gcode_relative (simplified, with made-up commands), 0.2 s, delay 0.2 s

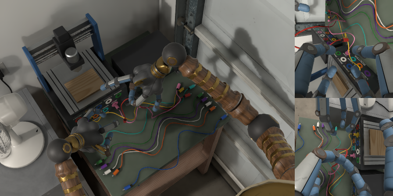R 775 -147 1114, 24 53 -81, 80 -58 -15, 0, tips 0 -7 166, 116 0 177, 0 7 165, -116 0 177. L 776 -22 1023, 27 -72 -64, -82 18 -55, 62, tips 0 41 179, 40 0 179, 0 -41 178, -41 0 179. Base. Camera 156 168 2301, 42 -27 -87, -58 -82 -3

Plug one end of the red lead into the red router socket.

T2 G91 G1 X0.0 Y0.0 Z0.0 A0.0 B0.0 C0.0 S62.1
